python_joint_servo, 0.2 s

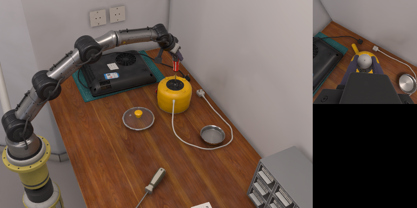R joints -6 44 7 49 20 47 -30, 704 138 1033, 52 31 -79, 46 -89 -4, 33. Camera 56 -957 1934, 33 65 -69, 90 -42 3
arm.servo_j([-0.110, 0.773, 0.125, 0.848, 0.354, 0.816, -0.520])
arm.gripper.move(0.033)

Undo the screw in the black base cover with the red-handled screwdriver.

arm.servo_j([-0.062, 0.909, 0.056, 0.675, 0.478, 1.052, -0.846])
arm.gripper.move(0.000)
